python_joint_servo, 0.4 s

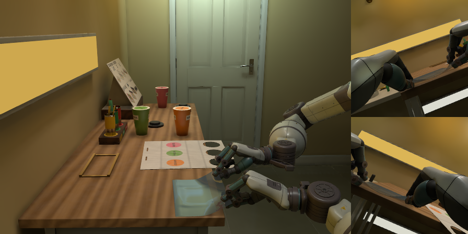R joints 62 58 -65 133 -38 -58 97, 667 -133 886, 76 21 -61, 62 1 78, 0, tips 21 49 154, 25 67 156, 8 54 86. L joints 49 42 -52 131 -37 -53 83, 661 39 881, 74 -30 -60, -63 -1 -78, 0, tips 21 -46 155, 25 -64 155, 9 -54 85. Torso joints 388. Base. Camera 802 932 1359, 1 -97 -25, -100 -1 -1
right.servo_j([1.081, 1.016, -1.130, 2.320, -0.664, -1.011, 1.701])
right.gripper.move(0.000)
right.move_thumb(0.021, 0.049, 0.154)
right.move_index(0.025, 0.067, 0.156)
right.move_middle(0.008, 0.054, 0.086)
left.servo_j([0.859, 0.726, -0.901, 2.287, -0.650, -0.920, 1.448])
left.gripper.move(0.000)
left.move_thumb(0.021, -0.046, 0.155)
left.move_index(0.025, -0.064, 0.155)
left.move_middle(0.009, -0.054, 0.085)
torso.move(0.388)
base.move(0.000, 0.000, 0.000)

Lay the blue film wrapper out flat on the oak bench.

right.servo_j([1.278, 1.026, -1.109, 2.366, -0.263, -1.065, 1.532])
right.move_thumb(0.022, 0.063, 0.150)
right.move_index(0.027, 0.054, 0.152)
right.move_middle(0.008, 0.054, 0.081)
left.servo_j([1.054, 0.725, -0.884, 2.331, -0.277, -1.074, 1.301])
left.move_thumb(0.022, -0.062, 0.150)
left.move_index(0.027, -0.051, 0.150)
left.move_middle(0.009, -0.054, 0.079)
